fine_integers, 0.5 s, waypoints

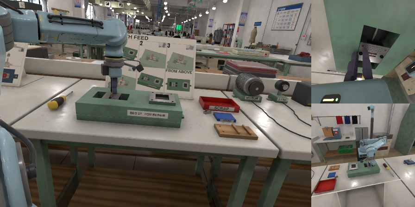R 612 -22 76, -1 -1 -100, -89 -45 1, 12. Base. Camera -56 -173 298, 93 -1 -36, 3 -100 8
61246,-2191,7634,26663,-16459,-36,1184,0,0,0

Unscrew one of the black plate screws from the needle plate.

61558,-2403,7640,31219,-2830,-72,0,-1,-1,0
